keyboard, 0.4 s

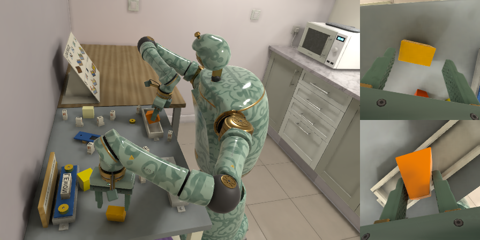R -47 619 1006, -25 96 9, 20 -4 98, 33. L -123 614 492, -1 100 -1, -100 -1 2, 66. Base. Camera 689, 6 53 85, 99 -11 0

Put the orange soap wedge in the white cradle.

R> r5 s1 x4
